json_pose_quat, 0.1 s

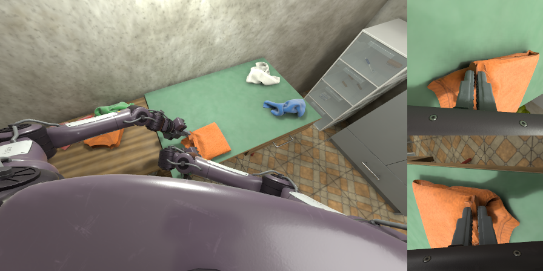R 354 79 40, 38 -43 -82, -46 68 -57, 7. L 472 160 40, 27 -51 -82, 46 -67 57, 4. Base. Head 10 62. Camera 118 14 729, 46 8 -88, 17 -99 0
{"right": {"position": [0.354, 0.079, 0.040], "rotation": [0.123, -0.292, 0.908, -0.276], "gripper": 0.007}, "left": {"position": [0.472, 0.160, 0.040], "rotation": [0.297, 0.913, 0.273, 0.057], "gripper": 0.004}, "base": [0.000, 0.000, 0.000], "head": [0.173, 1.081]}

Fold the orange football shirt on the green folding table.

{"right": {"position": [0.353, 0.081, 0.041], "rotation": [0.118, -0.293, 0.912, -0.263], "gripper": 0.012}, "left": {"position": [0.472, 0.161, 0.042], "rotation": [0.283, 0.918, 0.273, 0.056], "gripper": 0.019}}
